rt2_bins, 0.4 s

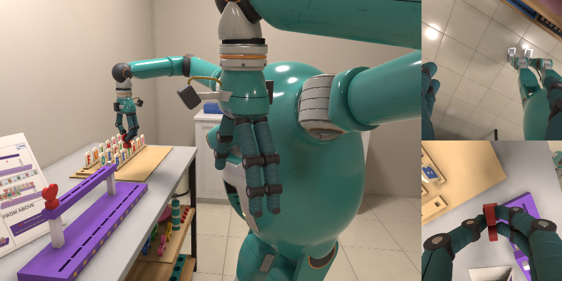R 383 -437 194, 0 -1 -100, -61 79 0, 5, tips 0 -12 145, 12 10 147, -12 11 146. L 272 354 325, 0 0 -100, 0 -100 0, 126, tips 0 75 145, 12 -74 147, -12 -74 147. Base. Camera 431 703 488, -31 -91 -27, -95 32 0

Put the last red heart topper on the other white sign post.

0 161 191 150 129 127 177 255 128 128 128 128 128 128 128 128 128 128 128 128 128 128 128 0 128 128 128 128 128 128 128 128 128 128 128 128
